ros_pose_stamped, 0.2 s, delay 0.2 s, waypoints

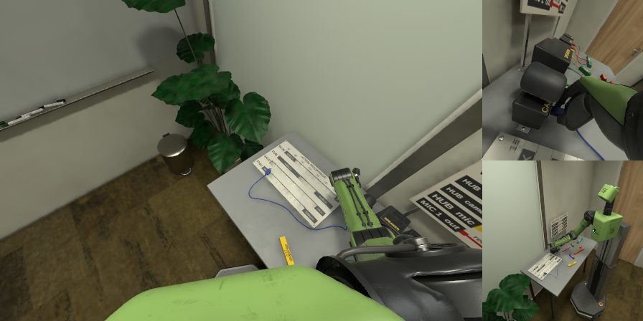R 303 -484 34, 3 -13 -99, -92 -39 2, 6, tips 13 37 123, 28 60 126, 5 56 126, -10 43 56. Base. Head -9 57. Camera 116 -9 845, 54 -8 -84, -15 -99 0
pose: {position: {x: 0.3027, y: -0.4837, z: 0.0342}, orientation: {x: 0.831, y: -0.551, z: 0.052, w: 0.047}}
gripper: {position: 0.0062}
thumb: {thumb_x: 0.0128, thumb_y: 0.0367, thumb_z: 0.1233}
index: {index_x: 0.0279, index_y: 0.0595, index_z: 0.1259}
middle: {middle_x: 0.0051, middle_y: 0.0563, middle_z: 0.1256}
ring: {ring_x: -0.0098, ring_y: 0.0425, ring_z: 0.0562}
base: {forward: 0.0000, left: 0.0000, turn_left: 0.000}
head: {pan: -0.150, tilt: 1.000}

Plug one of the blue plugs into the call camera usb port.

pose: {position: {x: 0.3159, y: -0.4898, z: 0.0362}, orientation: {x: 0.820, y: -0.568, z: 0.052, w: 0.048}}
gripper: {position: 0.0000}
thumb: {thumb_x: 0.0206, thumb_y: 0.0759, thumb_z: 0.1008}
index: {index_x: 0.0198, index_y: 0.0362, index_z: 0.1151}
middle: {middle_x: 0.0049, middle_y: 0.0347, middle_z: 0.1129}
ring: {ring_x: -0.0098, ring_y: 0.0421, ring_z: 0.0563}
base: {forward: 0.0001, left: 0.0000, turn_left: 0.001}
head: {pan: -0.148, tilt: 1.000}
